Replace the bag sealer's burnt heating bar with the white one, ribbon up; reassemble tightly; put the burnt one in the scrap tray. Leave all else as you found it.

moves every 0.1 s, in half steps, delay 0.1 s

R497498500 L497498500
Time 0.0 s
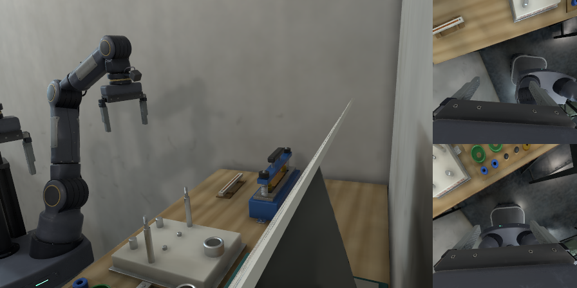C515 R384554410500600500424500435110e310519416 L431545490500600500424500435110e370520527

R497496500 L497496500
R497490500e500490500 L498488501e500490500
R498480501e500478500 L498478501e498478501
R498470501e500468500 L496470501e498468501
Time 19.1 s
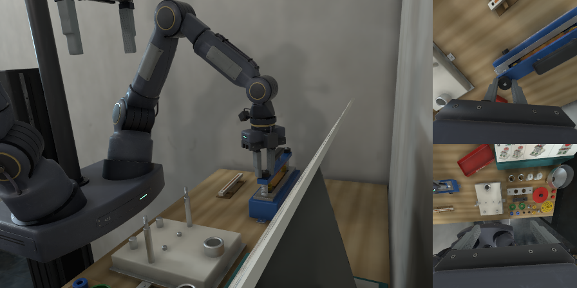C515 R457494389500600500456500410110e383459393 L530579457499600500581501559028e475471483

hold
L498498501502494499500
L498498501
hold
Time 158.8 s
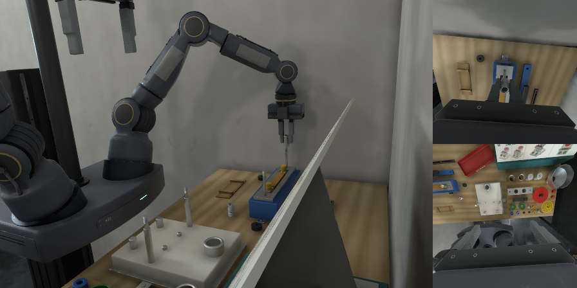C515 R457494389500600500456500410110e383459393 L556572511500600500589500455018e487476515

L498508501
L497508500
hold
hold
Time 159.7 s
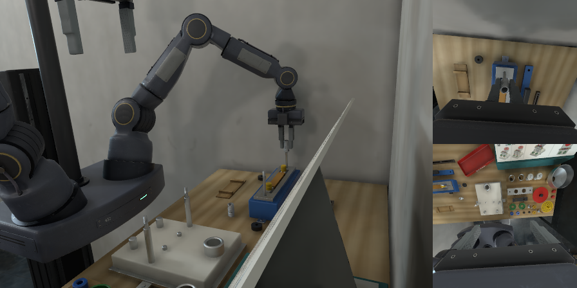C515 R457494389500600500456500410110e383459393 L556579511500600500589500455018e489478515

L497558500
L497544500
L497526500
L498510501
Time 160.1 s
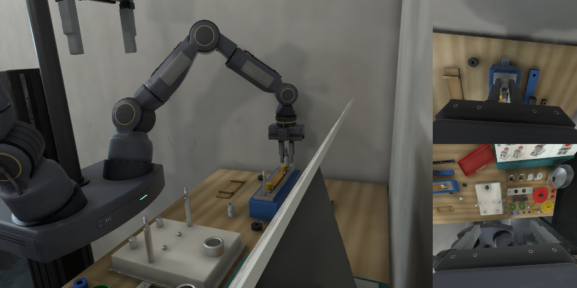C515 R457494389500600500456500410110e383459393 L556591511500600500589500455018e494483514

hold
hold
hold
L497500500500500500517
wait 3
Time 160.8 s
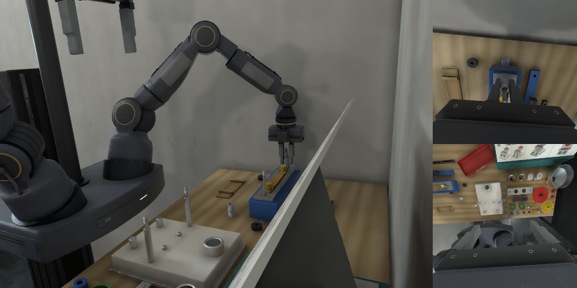C515 R457494389500600500456500410110e383459393 L556591511500600500589500455018e494483514

hold
hold
L500480500
L500448500
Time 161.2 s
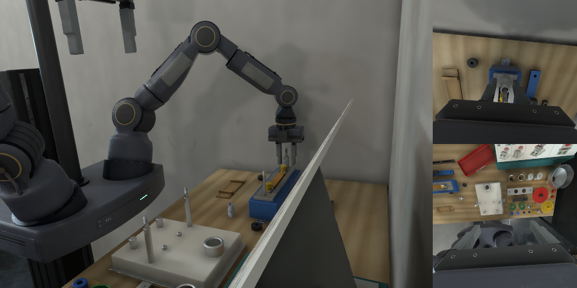C515 R457494389500600500456500410110e383459393 L556590511500600500589500455035e494483514

L491424492
L477414480
L459428464
L440454443
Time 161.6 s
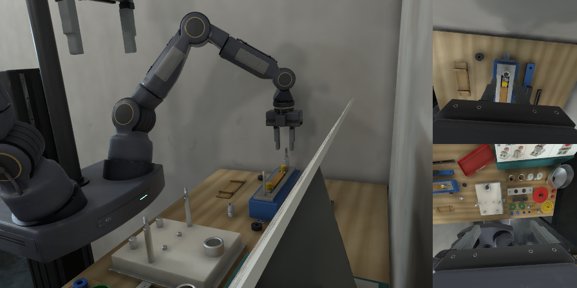C515 R457494389500600500456500410110e383459393 L553575508500600500589500455035e488477514

L431486432
L424506427
L426518429
L426526429
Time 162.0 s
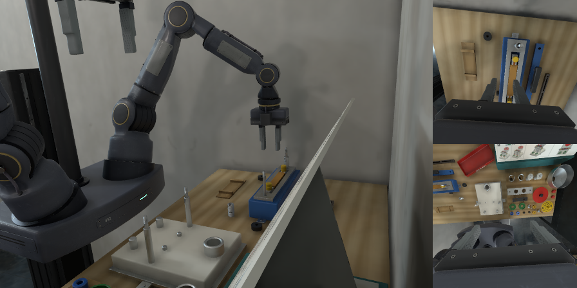C515 R457494389500600500456500410110e383459393 L538573494500600500589500455035e478469512

L429532434
L431536435
L429540434
L431544435
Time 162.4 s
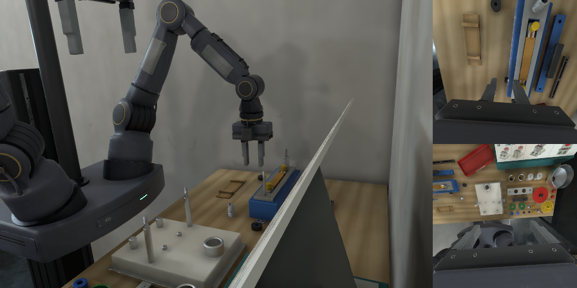C515 R457494389500600500456500410110e383459393 L523580479500600500589500455035e474467507

L433548435e506508457
L437550440
L446546451
L463540466
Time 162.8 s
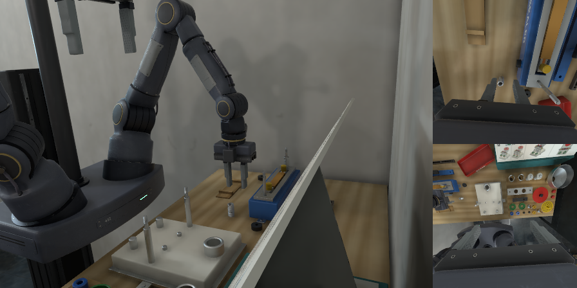C515 R457494389500600500456500410110e383460393 L508593464500600500589500455035e475469494

L479526481
L489512493
hold
hold
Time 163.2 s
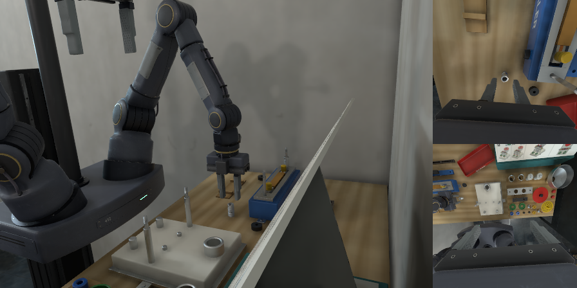C515 R457494389500600500456500410110e383459393 L505596462500600500589500455035e476470490

hold
hold
L500526500
L498552501
L498552501
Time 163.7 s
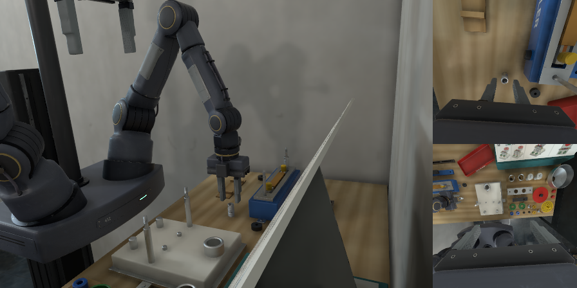C515 R457494389500600500456500410110e383459393 L505600462500600500589500455035e477472489

L498540501
L498520501
hold
hold
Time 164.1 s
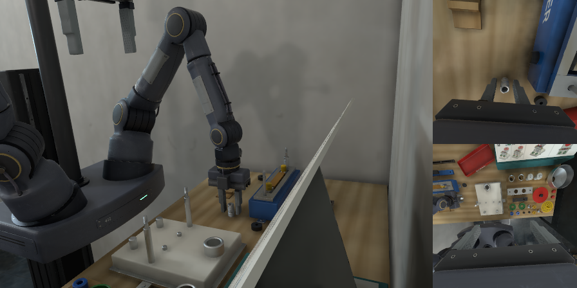C515 R457494389500600500456500410110e383460393 L505607462500600500589500455035e482477484

hold
hold
L498500501500500500480
hold
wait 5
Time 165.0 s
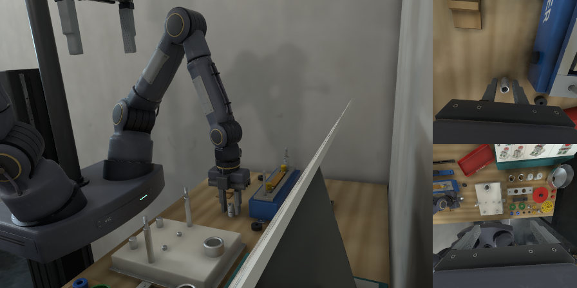C515 R457494389500600500456500410110e383459393 L505607462500600500589500455026e482477483

hold
L498490501
L498476501500500500496
L503454500
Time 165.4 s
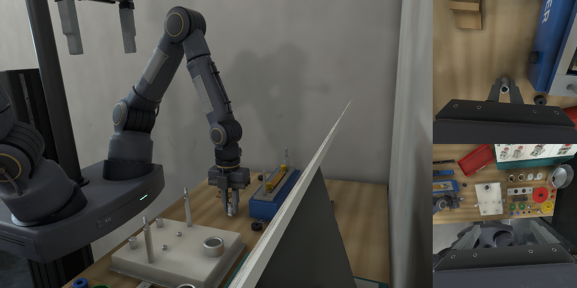C515 R457494389500600500456500410110e383460393 L505606462500600500589500455019e482477484

L507432499
L516418498
L527416496
L540418496
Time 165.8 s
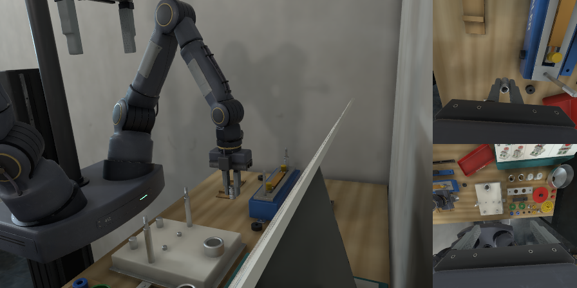C515 R457494389500600500456500410110e383459393 L508591461500600500589500455018e475470491

L549420494e489488534
L555424492
L562432491
L561450493
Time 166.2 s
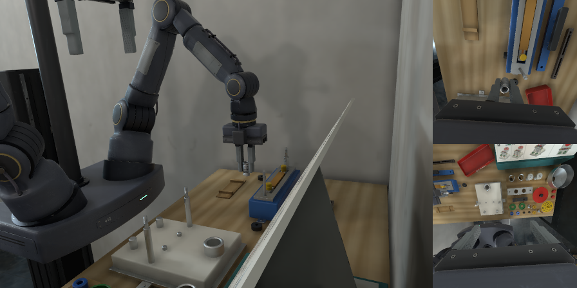C515 R457494389500600500456500410110e383460393 L519574460500600500589500455018e472466498

L553472493
L539492494
L516508498
L501510502
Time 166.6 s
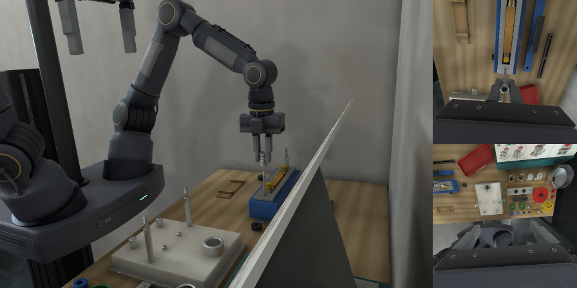C515 R457494389500600500456500410110e383460393 L530570458499600500589501455018e475469497

hold
L498500501
hold
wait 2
L498504501
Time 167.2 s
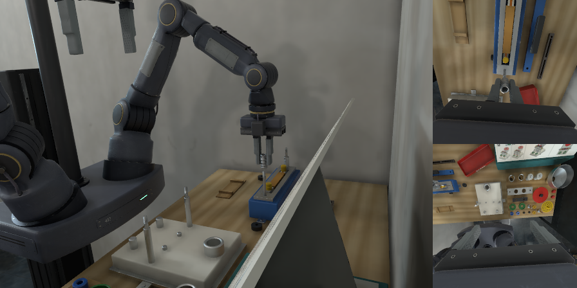C515 R457494389500600500456500410110e383460393 L530571458500600500589500455018e476469496

L498508501
L498510501
L498510501
L496510501
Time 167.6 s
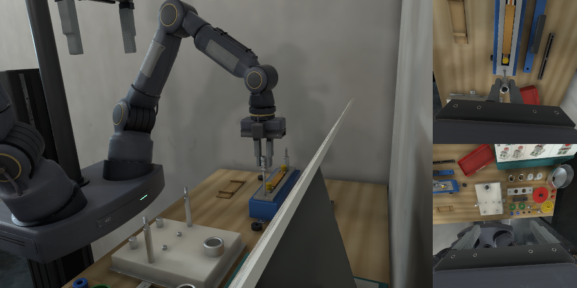C515 R457494389500600500456500410110e383460393 L530573458500600500589500455018e477470496

L496508501
L498504501
hold
hold
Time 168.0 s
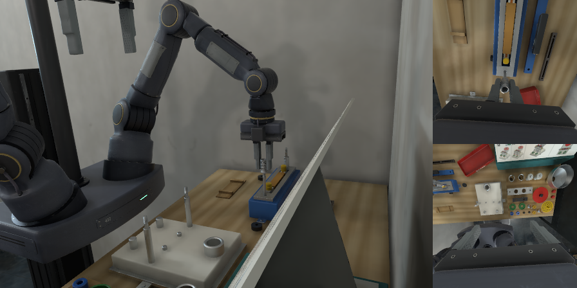C515 R457494389500600500456500410110e383460393 L530574458500600500589500455018e477470495

hold
L498526501
L498554501
L498566501
L498560501
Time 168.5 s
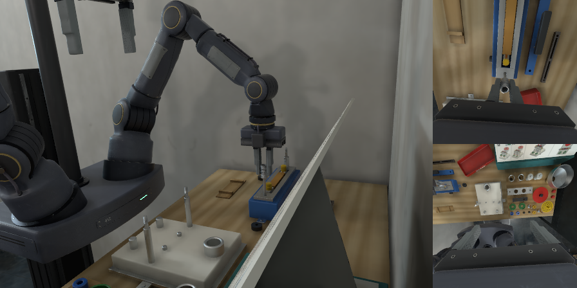C515 R457494389500600500456500410110e383460393 L530580458500600500589500455018e480472493

L498544501
L498528501
hold
hold
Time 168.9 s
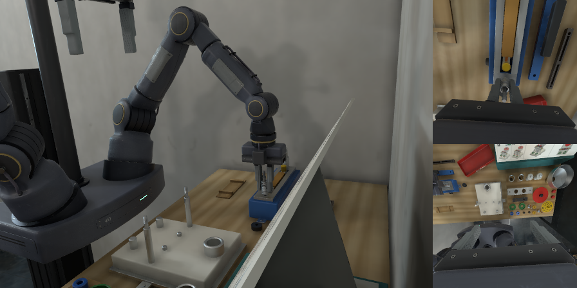C515 R457494389500600500456500410110e383460393 L530591458500600500589500455018e484476490

L498498501
hold
hold
L498498501500500500517
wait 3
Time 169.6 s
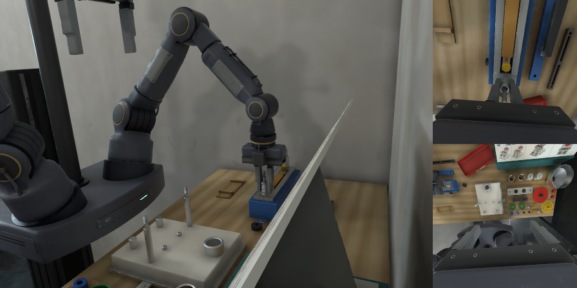C515 R457494389500600500456500410110e383460393 L530591458500600500589500455023e484476490

hold
hold
L497482500
L497452500
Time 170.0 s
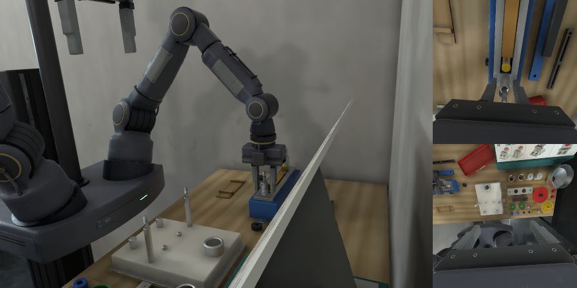C515 R457494389500600500456500410110e383460393 L530591458500600500589500455035e484476490

L505426503
L519412508499500498503
L542428515
L568470525
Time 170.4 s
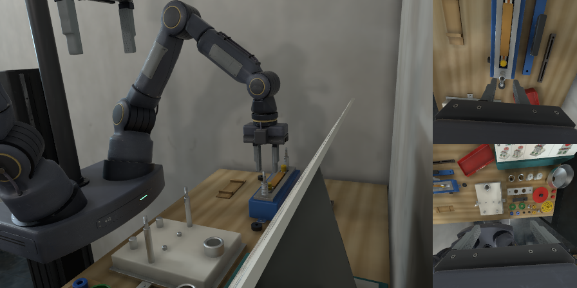C515 R457494389500600500456500410110e383460393 L533575459501600499589499455037e479471494

L585508530
L585538530
L578556527
L567564523
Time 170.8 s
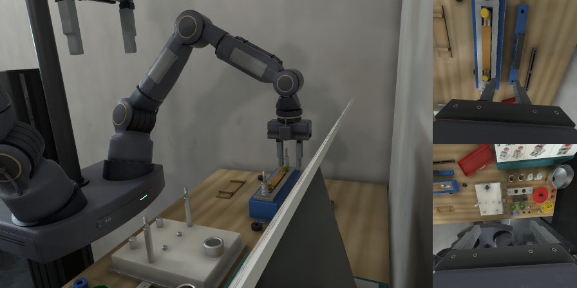C515 R457494389500600500456500410110e383460393 L551578465500600500589500455038e488478494

L552562517
L533550512
L515532506
hold
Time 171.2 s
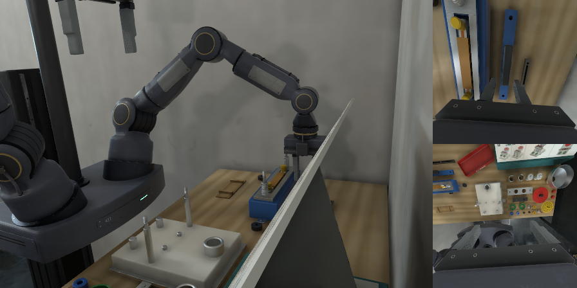C515 R457494389500600500456500410110e383460393 L561590468500600500589500455038e498490492

L500500500
hold
hold
hold
L498526501
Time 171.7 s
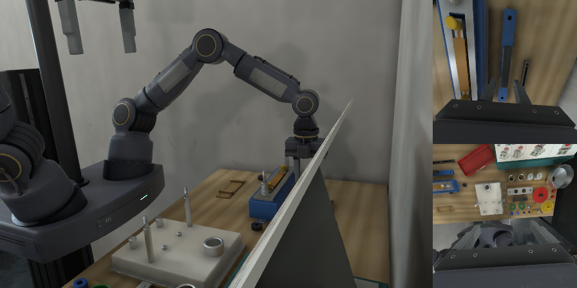C515 R457494389500600500456500410110e383460393 L561591468500600500589500455038e499491492

L500550500
L500554500
L497538500
L497518500
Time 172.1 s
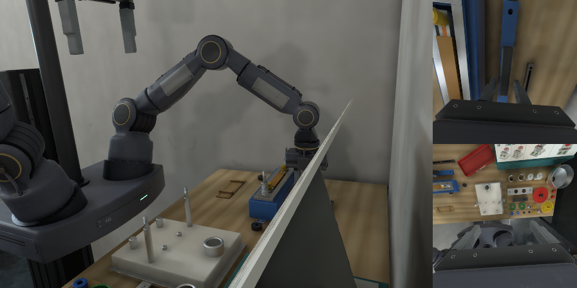C515 R457494389500600500456500410110e383460393 L561601468500600500589500455038e501495491

hold
L498500501
hold
hold
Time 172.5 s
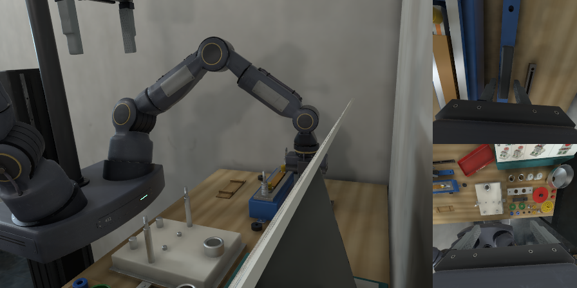C515 R457494389500600500456500410110e383460393 L561603468500600500589500455038e502497490

hold
L498498501500500500475
hold
hold
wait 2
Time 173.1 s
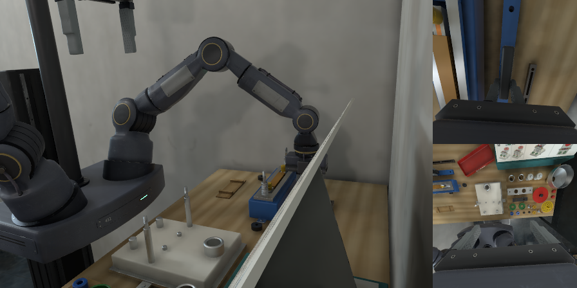C515 R457494389500600500456500410110e383460393 L561603468500600500589500455022e502497490

hold
L499490498
L499476498
L498452501
L492426503
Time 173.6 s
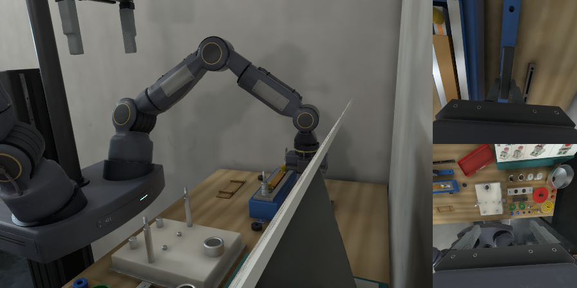C515 R457494389500600500456500410110e383460393 L561601468500600499589500455022e502496491

L485408507e471452521
L476406511
L465408517
L455414521
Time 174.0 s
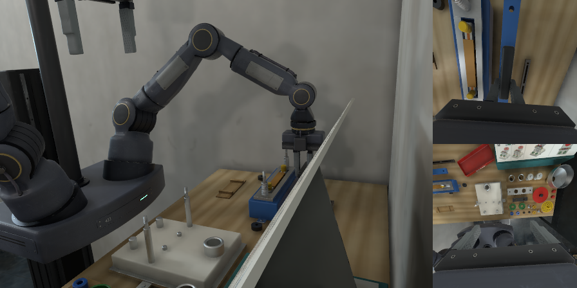C515 R457494389500600500456500410110e383460393 L559584469500600499589499455022e495486495

L449424525
L440430530
L438448531
L446474528
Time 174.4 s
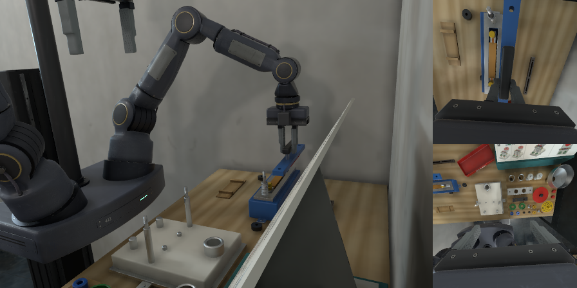C515 R457494389500600500456500410110e383460393 L548567475500600499589499455022e483473502

L461496518
L481510508
L496510501
L500504500
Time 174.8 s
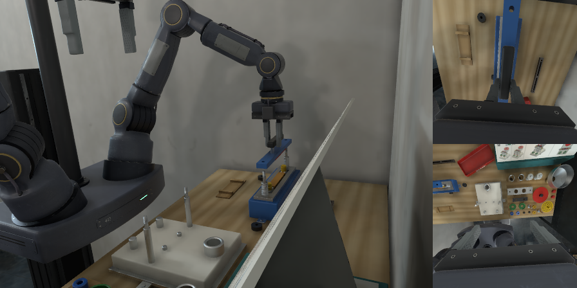C515 R457494389500600500456500410110e383460393 L540565479500600499589499455022e477469507

hold
L497496500502500499500
hold
hold
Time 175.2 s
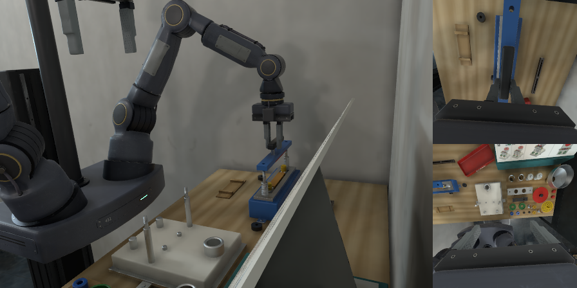C515 R457494389500600500456500410110e383460393 L540566479500600500589500455022e477469506

L498498501
hold
hold
L498500501
L500506503
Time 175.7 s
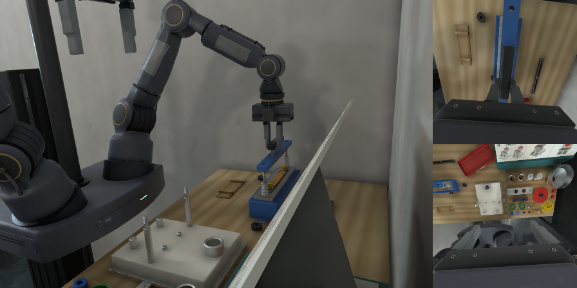C515 R457494389500600500456500410110e383460393 L540567479500600500589500455022e477469506

L500510503
L498512501
hold
hold
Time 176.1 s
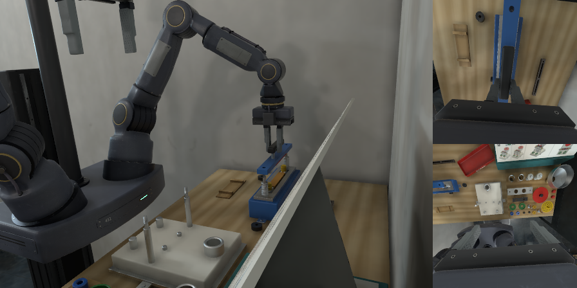C515 R457494389500600500456500410110e383460393 L540570479500600500589500455022e478470506

L498496501
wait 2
L497506500
L496516501
L496518501
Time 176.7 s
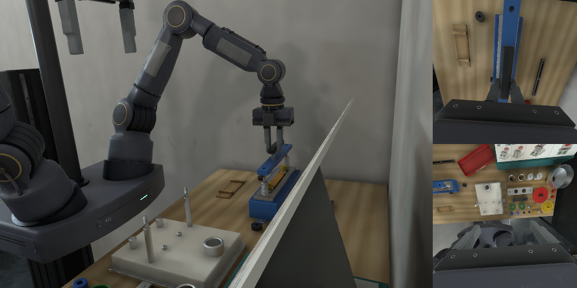C515 R457494389500600500456500410110e383460393 L540570479500600500589500455022e479470505

L498516501
hold
hold
L497496500
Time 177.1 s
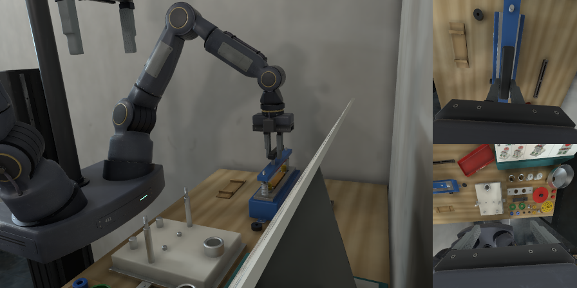C515 R457494389500600500456500410110e383460393 L540574479500600500589500455022e480471505

hold
hold
L497506500
L498514501
L498510501
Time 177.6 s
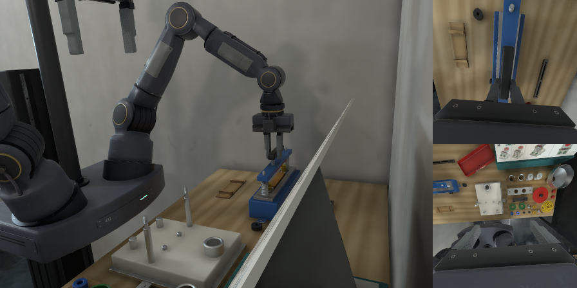C515 R457494389500600500456500410110e383460393 L540575479500600500589500455022e481472504

hold
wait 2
L497500500500500500516
hold
hold
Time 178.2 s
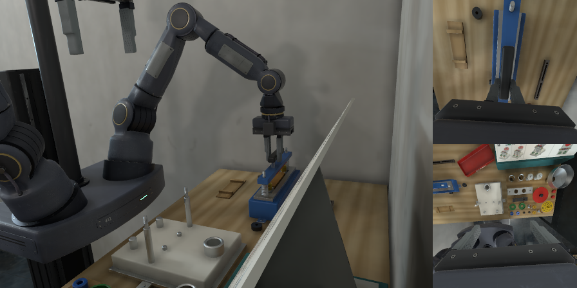C515 R457494389500600500456500410110e383460393 L540576479500600500589499455022e481472504

hold
hold
hold
L498484501
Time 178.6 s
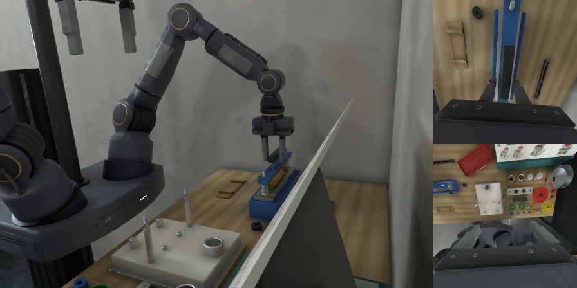C515 R457494389500600500456500410110e383460393 L540577479500600500589500455038e481472504

L498460501
L498448517500500500506
L495456545
L492474573
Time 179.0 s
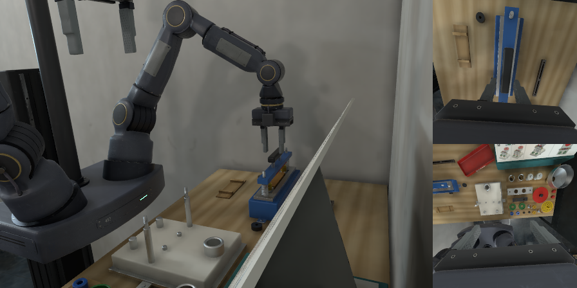C515 R457494389500600500456500410110e383460393 L540569481500600500589500455038e478470506

L491492589
L492506599
L489516598
L489528593
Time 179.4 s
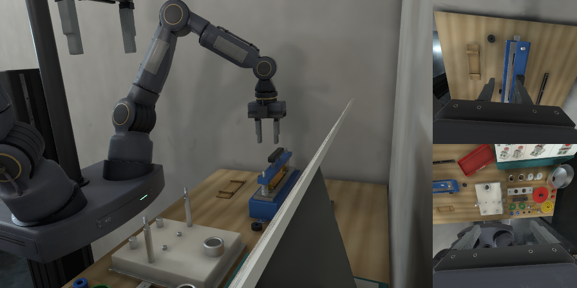C515 R457494389500600500456500410110e383460393 L538569503500600500589500455044e474467517

L491540589
L491552579
L492566570
L494576553
